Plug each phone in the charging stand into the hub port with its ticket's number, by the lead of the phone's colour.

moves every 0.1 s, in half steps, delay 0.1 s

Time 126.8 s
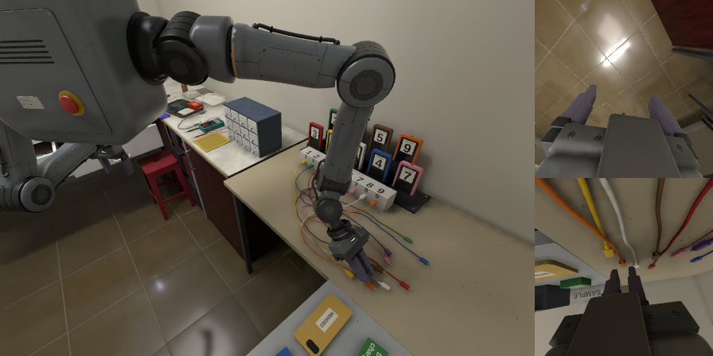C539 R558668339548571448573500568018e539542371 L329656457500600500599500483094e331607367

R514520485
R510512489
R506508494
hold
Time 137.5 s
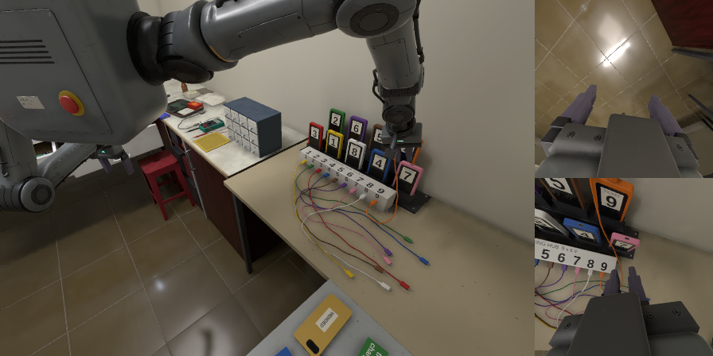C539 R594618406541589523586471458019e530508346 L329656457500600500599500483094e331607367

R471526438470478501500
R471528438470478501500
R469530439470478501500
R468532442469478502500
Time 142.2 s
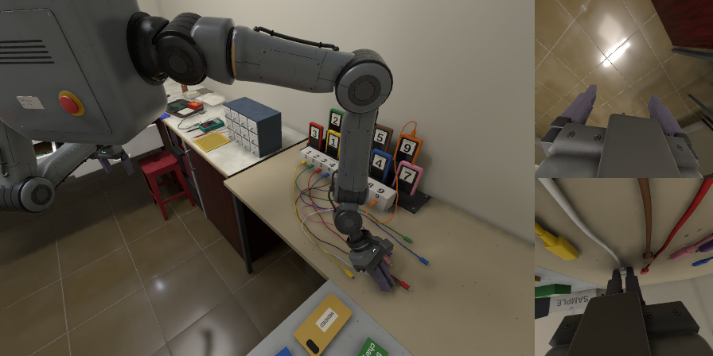C539 R570672335550571451571499570012e539545370 L329656457500600500599500483094e331607367

R502458527521516500500
R497456543525520499500
R492460558528520500500
R485468569530522499500
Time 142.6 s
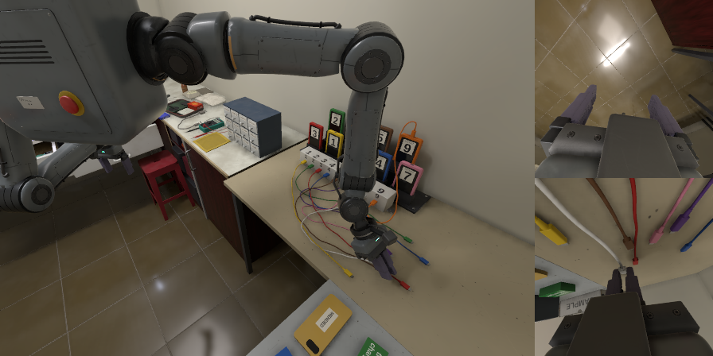C539 R571663341545578456579489561012e540533367 L329656457500600500599500483094e331607367

R480472577530522499500e494456478
R477476580530522499500e493462481
R478478582531522501500e495470487
R478476582531522501500e494472485
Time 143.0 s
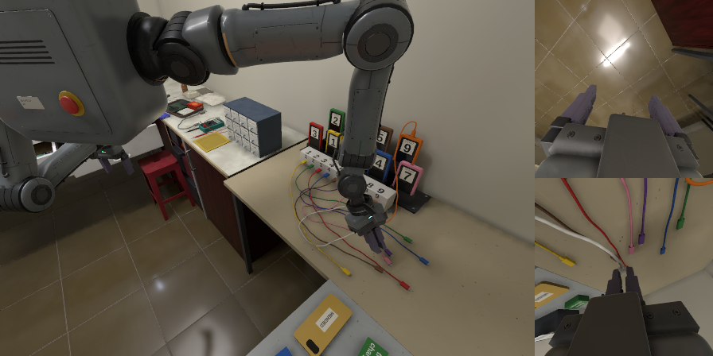C539 R567657358540586468587476543012e539522364 L329656457500600500599500483094e330607367

R480476586530522499500
R482474585530522499500
R482472585530522499500
R486468582530522499500
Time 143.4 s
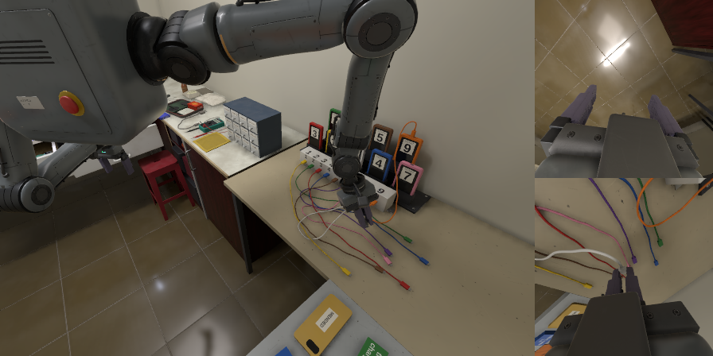C539 R563651376536591481592468521012e537517361 L329656457500600500599500483094e331607367

R486466580530522499500
R489462580531522498500
R490460582531522498500
R492458581531522501500
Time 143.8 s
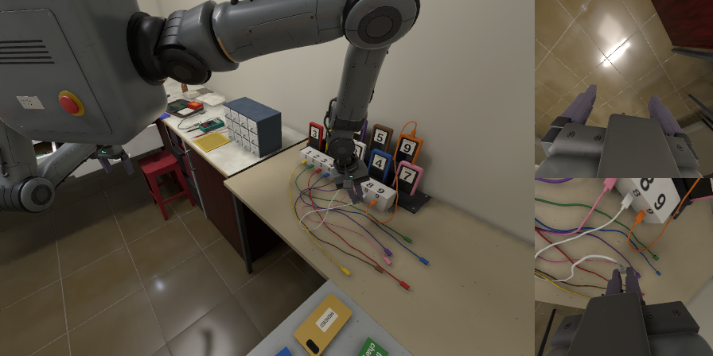C539 R560644394536593496593464497012e536513358 L329656457500600500599500483094e331607367

R494458580531520501500
R493458578530520499500
R493456578530522499500
R495456579530522499500
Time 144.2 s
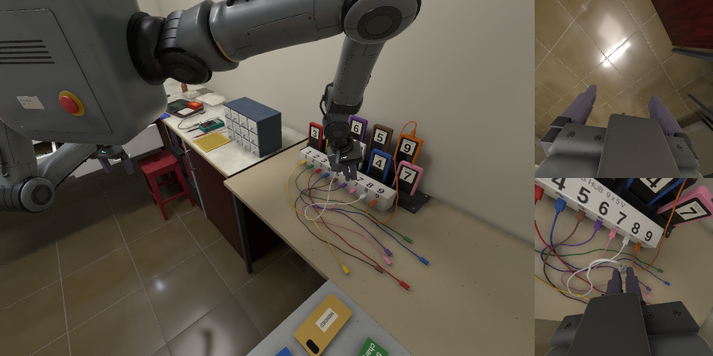C539 R559634412537592512591467474012e534511355 L329656457500600500599500483094e331607367

R498460580530522499500
R502466580531522498500
R509470578531522498500e505524501
R519476577530522499500e509528511
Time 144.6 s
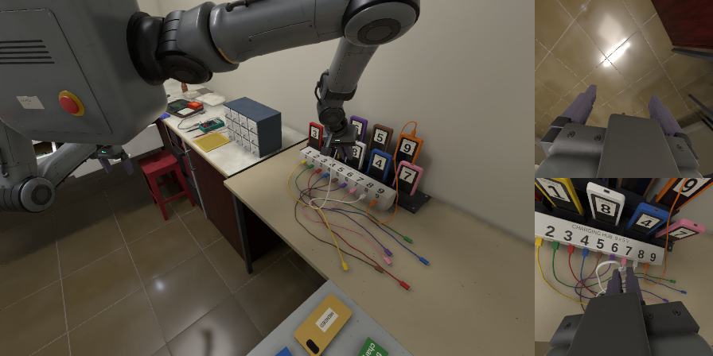C539 R559626429542587526584474452012e535513355 L329656457500600500599500483094e330607367

R525484575530522499500e510530517
R536494574530520499500e511532523
R542500573530520499500e511528531
R544506564527518498500e512528537
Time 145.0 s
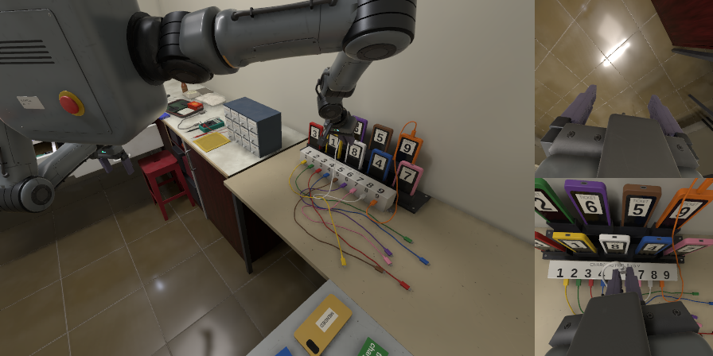C539 R564622446548580537574486434012e537520359 L329656457500600500599500483094e330607367

R540510557522516499500e511536531
R533514545516512500500e507532528
R527516535511508498500
R519516521506506499500
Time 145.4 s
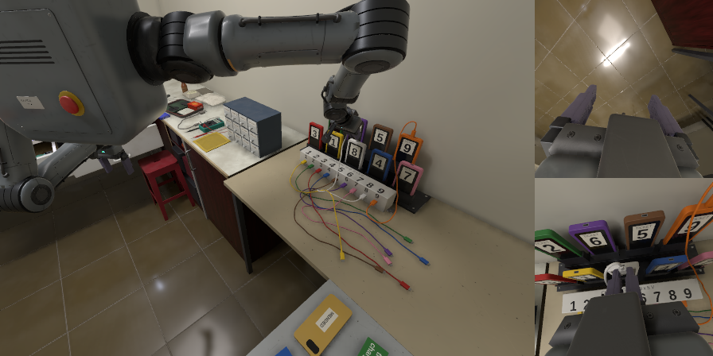C539 R574624459553573544565498424012e539527366 L329656457500600500599500483094e330607367

R511512510
hold
R500502500
R500500500
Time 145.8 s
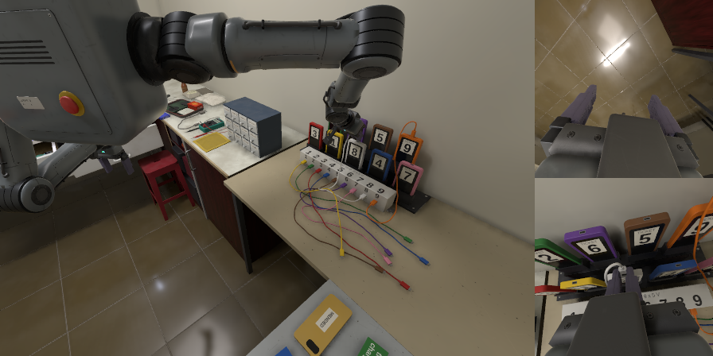C539 R576627462555571544563499422012e540530369 L329656457500600500599500483094e330607367

hold
R500502500
R500508500
R498516501
R498518501
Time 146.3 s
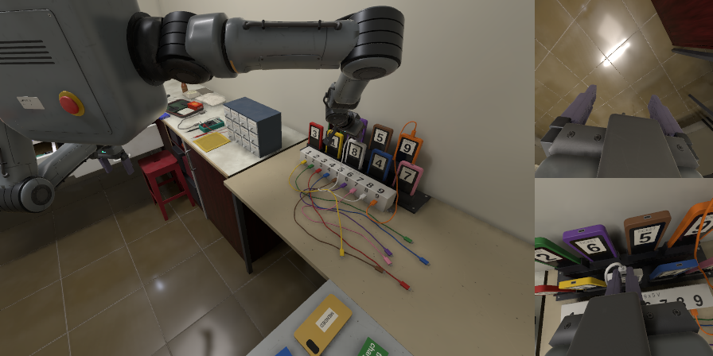C539 R576628462555571544563499422012e540530370 L329656457500600500599500483094e330607367

R498514501
R497514499
R498514497499498503500
R497512495
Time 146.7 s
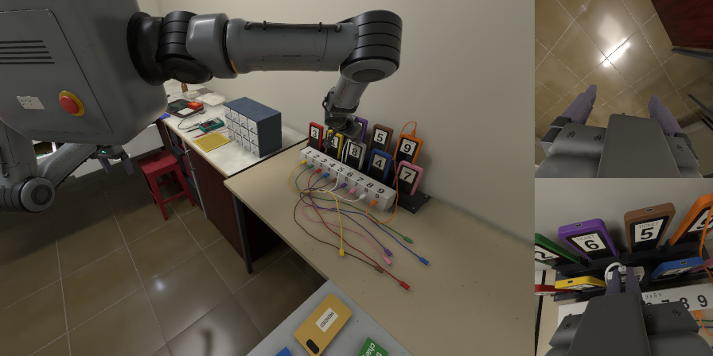C539 R576631462555571544563500422012e540532371 L329656457500600500599500483094e330607367

R495512496497500502500
hold
hold
R494518494496498505500
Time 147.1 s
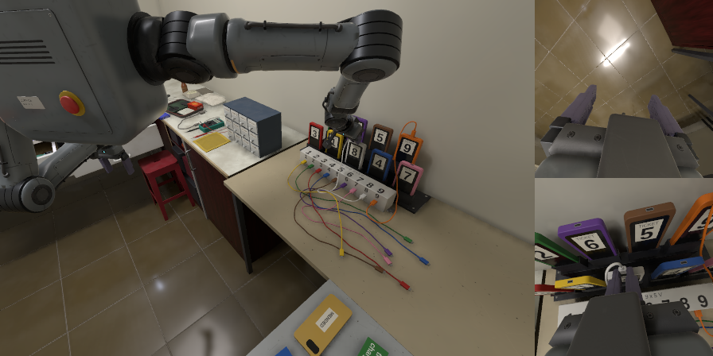C539 R576631462555571545563500423012e540532371 L329656457500600500599500483094e330607367

R492526491494498506500
R489530490
R488534488491498505500
R488528488
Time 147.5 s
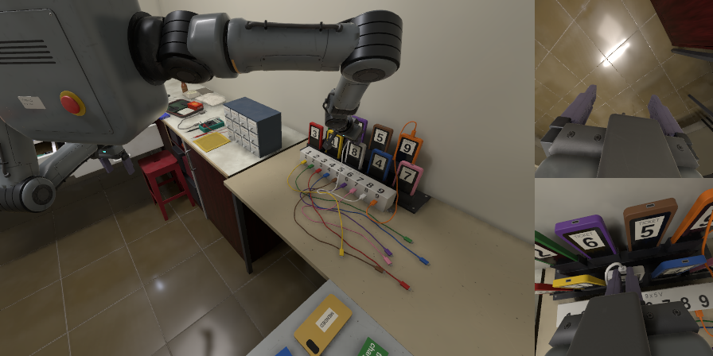C539 R576632462554571545564500423012e540532371 L330656457500600500599500483094e331607367

R488526488
R494514494497500502500
R500502500500502500500
R504500502
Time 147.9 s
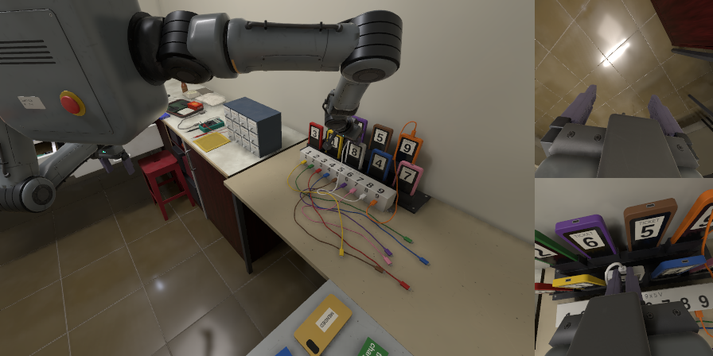C539 R576632462555571545564500423012e540532371 L329656457500600500599500483094e331607367

hold
R501498502500500500500
hold
R500498500502500499510
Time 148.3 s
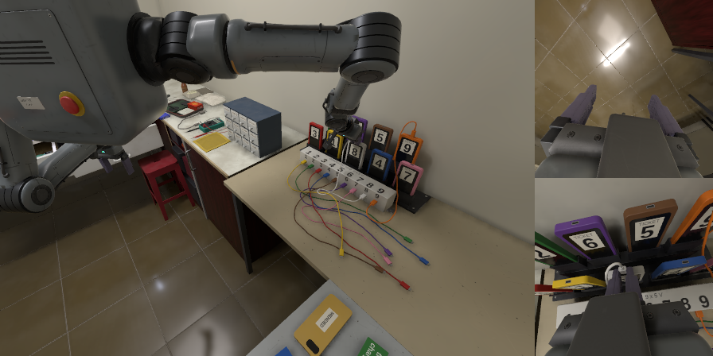C539 R576632462555571544563500423012e540532371 L329656457500600500599500483094e330607367

R500498500500500500507
R500498500500500500500
hold
hold
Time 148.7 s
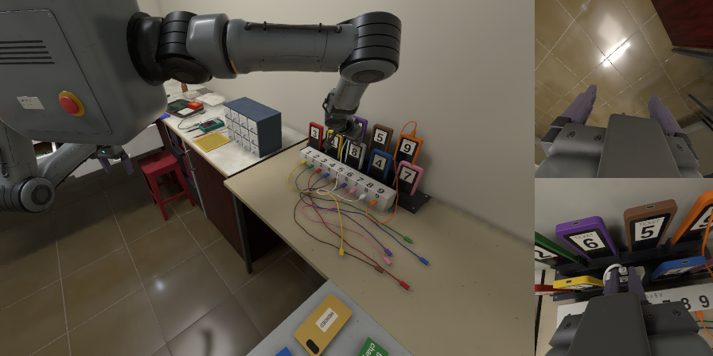C539 R576632462555571545563500423019e540532371 L329656457500600500599500483094e330607367

R500502500
hold
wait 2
R494492494
R487482486
